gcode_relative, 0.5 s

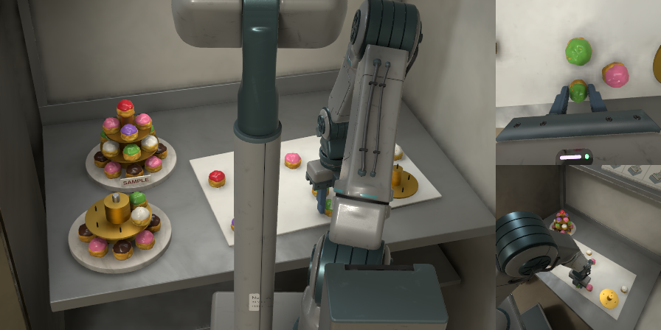R 499 -28 27, 0 0 -100, 34 -94 0, 34. Camera -719 163 1068, 79 0 -61, 0 -100 1

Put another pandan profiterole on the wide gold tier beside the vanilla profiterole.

G91 G1 X-14.2 Y47.5 Z12.4 A0.1 B0.0 C-1.5 S29.3
